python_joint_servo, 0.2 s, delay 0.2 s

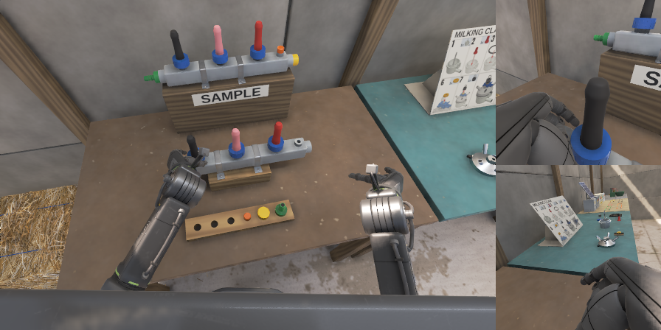R joints -21 11 2 131 -25 -65 103, 431 -311 185, 73 16 -67, 21 -98 0, 60, tips 13 -11 103, 13 88 104, 5 37 62, -9 34 55, -18 32 51. L joints -3 13 -24 115 -29 -71 106, 497 162 146, 59 -31 -74, -47 -88 0, 40, tips 13 -3 104, 13 -75 105, 5 -36 63, -8 -34 55, -18 -33 50. Torso joints 854. Base. Head 1 58. Camera 121 1 710, 53 1 -85, 1 -100 0
right.servo_j([-0.361, 0.193, 0.033, 2.287, -0.434, -1.127, 1.801])
right.gripper.move(0.060)
right.move_thumb(0.013, -0.011, 0.103)
right.move_index(0.013, 0.088, 0.104)
right.move_middle(0.005, 0.037, 0.062)
right.move_ring(-0.009, 0.034, 0.055)
right.move_little(-0.018, 0.032, 0.051)
left.servo_j([-0.046, 0.223, -0.419, 2.010, -0.505, -1.233, 1.851])
left.gripper.move(0.040)
left.move_thumb(0.013, -0.003, 0.104)
left.move_index(0.013, -0.075, 0.105)
left.move_middle(0.005, -0.036, 0.063)
left.move_ring(-0.008, -0.034, 0.055)
left.move_little(-0.018, -0.033, 0.050)
torso.move(0.854)
base.move(0.000, 0.000, 0.000)
head.move(0.014, 1.010)

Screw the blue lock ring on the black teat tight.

right.move_thumb(0.013, -0.010, 0.103)
right.move_index(0.013, 0.089, 0.104)
right.move_middle(0.005, 0.036, 0.062)
left.servo_j([-0.035, 0.218, -0.421, 1.997, -0.504, -1.233, 1.847])
left.gripper.move(0.033)
left.move_thumb(0.013, -0.009, 0.104)
left.move_index(0.013, -0.070, 0.105)
left.move_middle(0.005, -0.036, 0.062)
left.move_little(-0.017, -0.033, 0.050)
